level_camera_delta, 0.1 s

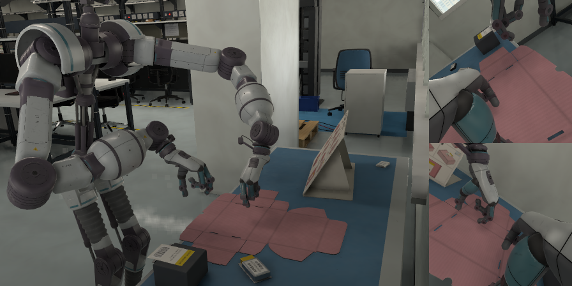R -97 591 1294, 11 99 -5, 89 -13 -43, 48, tips 22 8 154, 23 97 146, 8 54 93. L 100 654 1343, 3 100 7, 43 -7 90, 47, tips 22 -9 153, 22 -98 147, 8 -54 93. Base. Camera 714, -2 30 95, 100 6 0

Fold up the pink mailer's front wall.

R501540525500500500490t501510490i501498493m500499501 L499501500500500500490t501489488i502503492m500499501 B500500500
